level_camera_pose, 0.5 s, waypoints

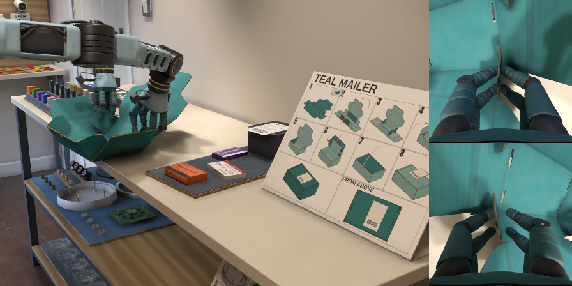R -201 393 1469, -33 93 14, -71 -34 61, 16, tips 19 -15 131, 19 17 131, -19 17 131, -19 -16 131. L -351 392 1670, -1 97 -25, -47 22 85, 0, tips 19 6 131, 19 -8 130, -19 -8 131, -19 5 130. Base. Camera 1275, 0 28 96, 100 1 0
R450598617467593514429466561016t500500500i500500500m500500500r500500500 L412598668499597475453522585000t500500500i500500500m500500500r500500500 B500500500

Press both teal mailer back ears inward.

R449598618470595511431470566000t500511500i500491500m500491500r500509500 Lt500486493i500521488m500521489r500483491
